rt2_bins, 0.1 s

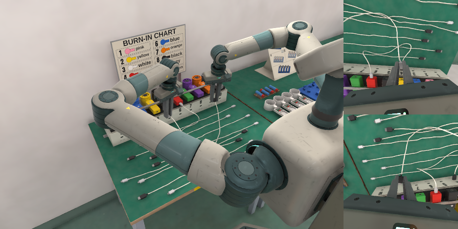R 622 -112 956, 11 -3 -99, 32 95 0, 16. L 637 155 960, 11 3 -99, -23 97 0, 12. Base. Camera -161 535 1657, 70 -35 -62, -49 -87 -5

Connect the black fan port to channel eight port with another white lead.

0 135 128 128 128 128 143 255 133 121 128 129 128 119 255 128 128 128
